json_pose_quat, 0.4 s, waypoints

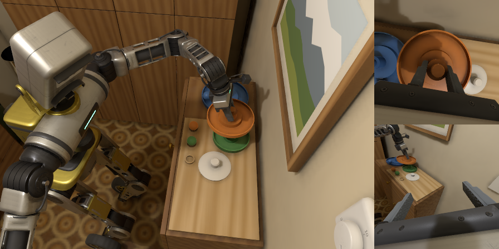R 352 -382 286, 66 71 -25, 73 -53 42, 110. L 525 212 126, 39 2 -92, 6 -100 0, 38. Base. Camera 522 -406 881, -14 57 -81, 97 26 1
{"right": {"position": [0.352, -0.382, 0.286], "rotation": [0.112, -0.637, -0.471, -0.601], "gripper": 0.110}, "left": {"position": [0.525, 0.212, 0.126], "rotation": [0.006, -0.980, -0.029, -0.197], "gripper": 0.038}, "base": [0.000, 0.000, 0.000]}

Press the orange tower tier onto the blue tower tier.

{"left": {"position": [0.495, 0.339, 0.120], "rotation": [0.032, -0.969, -0.147, -0.196], "gripper": 0.000}}
